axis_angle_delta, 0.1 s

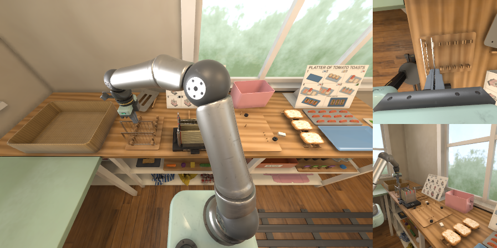R 427 406 1009, 0 0 -100, 100 0 0, 2. Base. Camera 10 150 1480, 64 0 -77, 0 -100 0

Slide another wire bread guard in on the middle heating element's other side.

position: 0.0 -1.9 5.8; rotation: -0.88 -0.18 0.43 0.1; gripper: 0.0
base: 0.0 0.0 0.0
